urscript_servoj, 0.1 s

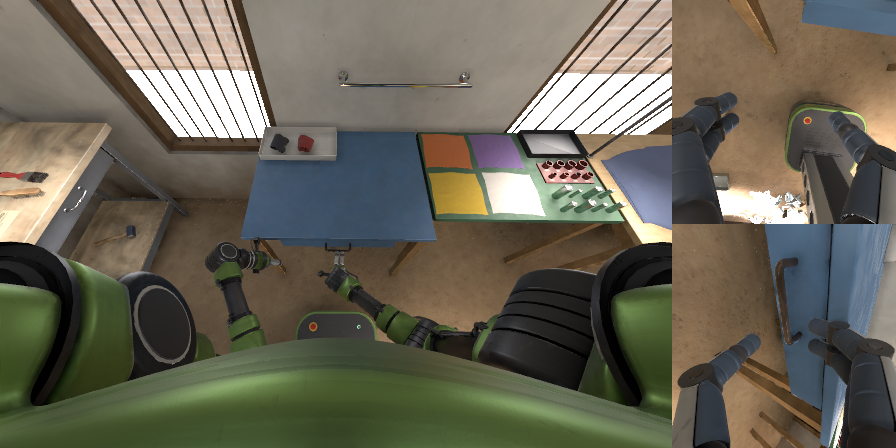R joints -48 -8 74 -11 -59 56, 409 -14 723, 79 -4 -61, 61 -4 79, 48, tips 0 -33 146, 12 32 147, -12 32 147. L joints 27 -20 111 38 -98 63, 354 281 843, 21 6 -98, 3 -100 -6, 93, tips 0 56 146, 12 -54 146, -12 -54 147. Torso joints 719. Base. Head 0 63. Camera 95 1 1705, 45 0 -89, 0 -100 0
servoj([-0.8346, -0.1320, 1.2978, -0.1971, -1.0297, 0.9849]) # right
rq_move(157) # right
set_thumb([0.000, -0.033, 0.146]) # right
set_index([0.012, 0.032, 0.147]) # right
set_middle([-0.012, 0.032, 0.147]) # right
servoj([0.4782, -0.3405, 1.9338, 0.6627, -1.7027, 1.0976]) # left
rq_move(67) # left
set_thumb([0.000, 0.056, 0.146]) # left
set_index([0.012, -0.054, 0.146]) # left
set_middle([-0.012, -0.054, 0.147]) # left
set_torso([0.719])
set_base([0.000, 0.000, 0.0000])
set_head([0.0007, 1.1007])

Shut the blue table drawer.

servoj([-0.8602, -0.1948, 1.4343, -0.1574, -1.1400, 1.0314]) # right
rq_move(141) # right
set_thumb([0.000, -0.039, 0.146]) # right
set_index([0.012, 0.037, 0.147]) # right
set_middle([-0.012, 0.037, 0.147]) # right
set_thumb([0.000, 0.057, 0.146]) # left
set_index([0.012, -0.054, 0.147]) # left
set_head([0.0025, 1.1003])
